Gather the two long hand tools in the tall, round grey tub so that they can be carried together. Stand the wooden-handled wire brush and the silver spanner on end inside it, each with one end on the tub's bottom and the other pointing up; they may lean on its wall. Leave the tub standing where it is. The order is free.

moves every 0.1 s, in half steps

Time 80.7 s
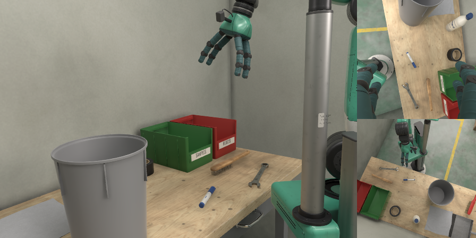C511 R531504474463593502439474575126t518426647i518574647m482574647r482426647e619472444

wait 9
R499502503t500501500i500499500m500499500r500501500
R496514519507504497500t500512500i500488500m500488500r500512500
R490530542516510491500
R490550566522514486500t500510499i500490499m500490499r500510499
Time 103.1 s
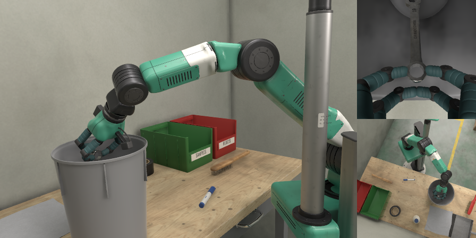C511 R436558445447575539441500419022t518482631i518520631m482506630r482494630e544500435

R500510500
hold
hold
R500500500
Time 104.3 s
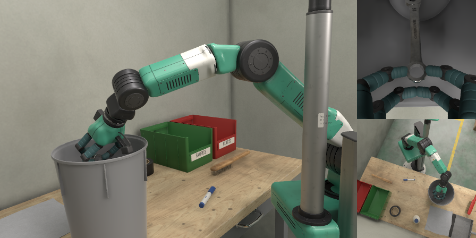C511 R436560445447575539441500419022t518482631i518520631m482506630r482494630e543501435

hold
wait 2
R496500502502500504500
R492500506505500506500
R485500511508500512500
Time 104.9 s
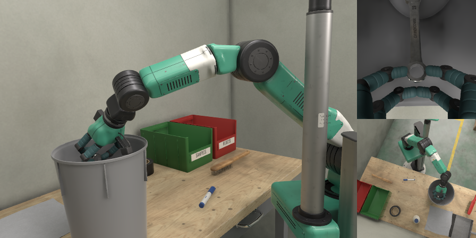C511 R436560446445574540441500419022t518482631i518520631m482506630r482494630e543501434

R480502513511500515500
R481502515511500515500
R485502511509500511500
R492502506
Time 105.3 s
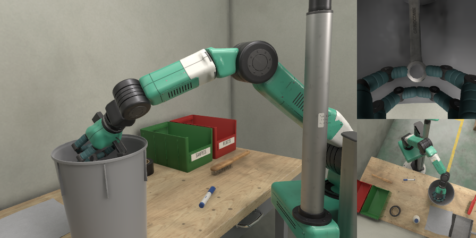C511 R432560448439566544441500419022t518482631i518520631m482506630r482494630e543501434

hold
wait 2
Rt500503499i500495498m500496498r500504498
Rt500500501i500499500m500499500r500501500
Rt500498500i500502500m500502500r500498500
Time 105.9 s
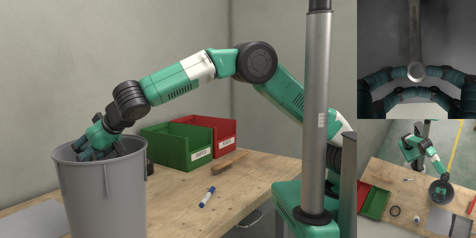C511 R431560449438564545441500419023t518481631i518520631m482506630r482494630e542502434

Rt500496499i500504500m500504500r500496500
Rt500491499i500510499m500516499r500484499
Rt500489500i500511500m500519500r500482500
Rt500496500i500505499r500485500
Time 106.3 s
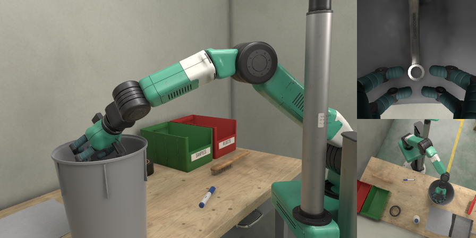C511 R431560449438564545441500419041t518472631i518529631m482518630r482481630e542502434

Ri500498499
Rt500503500i500496500
hold
hold
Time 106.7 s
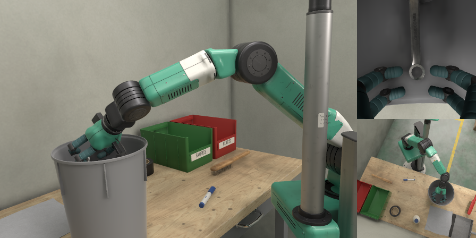C511 R431560449438564545441500419038t518473631i518527631m482527631r482474630e542502434

Ri500499500
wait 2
R504476500
R512450501
R526424515498504501500
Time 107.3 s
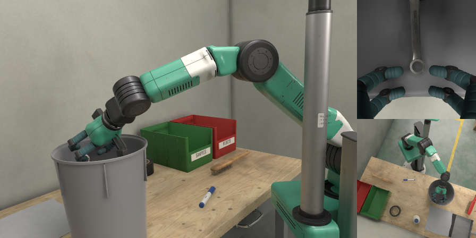C511 R432557449438564545441501419037t518473631i518527631m482527631r482474630e544500434

R537418534498510501500
R546424558499520498500
R551440576498530496500t500497500i500503500m500503500r500496500
R554460588498534496500
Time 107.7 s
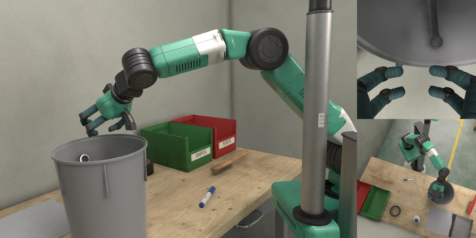C511 R441541459444565551432500427038t518473631i518527631m482527631r482473631e550494438

R557472593497536497500t500497500m500503500r500497500
R560484596497536497500
R562492595497536497500
R563502592497536497500
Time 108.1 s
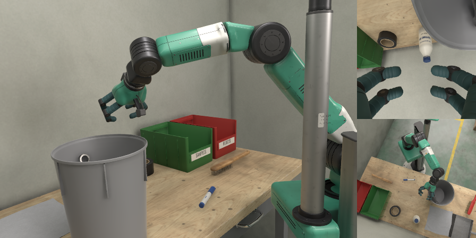C511 R453537478459567561417500445044t518470631i518530631m482530631r482470631e554490444

R565506592497536497500
R567510591497534497500
R569516587497534497500
R573520586497536497500
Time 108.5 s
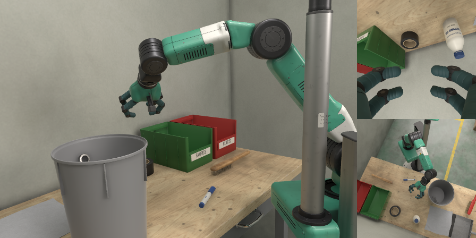C511 R467539496475570567406500466044t518470631i518530631m482530631r482470631e557488450

R575524580497536499500
R576528578496536500500
R577532575496534500500
R579534574496536500500
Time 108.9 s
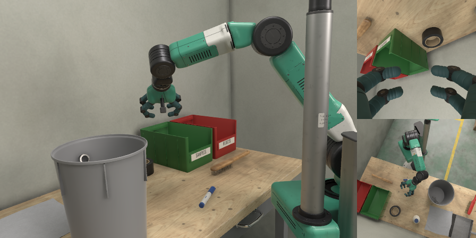C511 R483544512492572569401499490044t518470631i518530631m482530631r482470631e561486456

R581540569497536499500
R581544565496536500500
R581550560496534500500
R580554556496534500500
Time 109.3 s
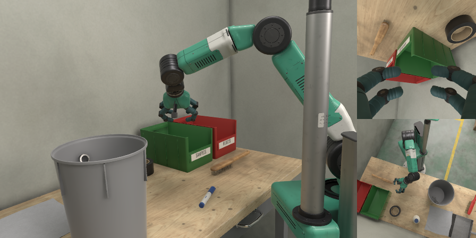C511 R499553525509574567401499514044t518470631i518530631m482530631r482470631e563485462

R580558552496536500500
R578564548496536500500
R579568544496534500500
R575576541496534502500
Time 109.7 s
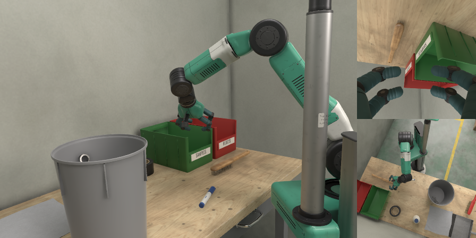C511 R514564533522575562406500535044t518470631i518530631m482530631r482470631e564487469

R571580536496536502500
R564588531496536502500
R555592526496534502500
R544594520496532502500
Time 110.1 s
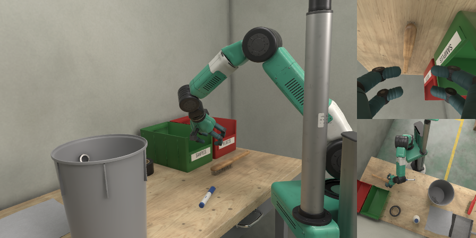C511 R529583541537577551419500558044t518470631i518530631m482530631r482470631e560491477

R535588515496530502500
R522574510499522503500
R514558507499514503500
R506532504
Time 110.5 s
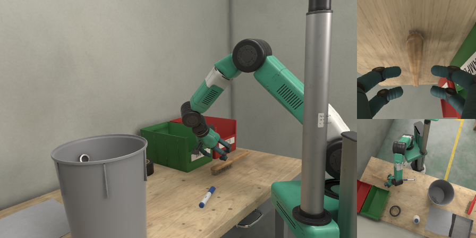C511 R535598543544579544429500571044t518470631i518530631m482530631r482470631e555499484

R501512502
hold
hold
R500510500t500501500i500499500m500499500r500501500
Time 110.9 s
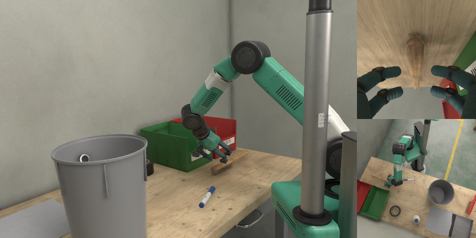C511 R535600543543579543430500571044t518470631i518530631m482530631r482470631e555499485

R503520501
R503532501499500498500
R503536501t500501500m500499500r500501500
R503534501
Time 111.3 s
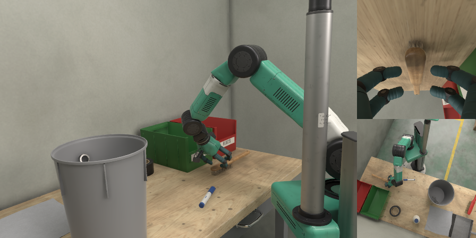C511 R535606543544579543430500571042t518471631i518529631m482529631r482471631e552502486

R503524501
R500512500
hold
hold
Rt500505500i500495500m500495500r500505500
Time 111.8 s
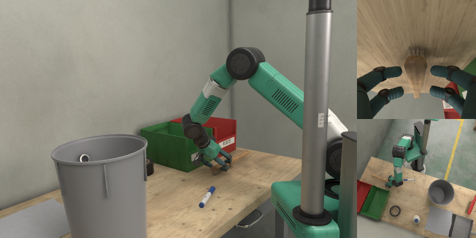C511 R535608543544579543430500571041t518472631i518529631m482529631r482471631e551504487

hold
Ri500495500m500495500r500505500
Rt500502500i500495500m500495500r500505500
Rt500502500i500495500m500495500r500505500
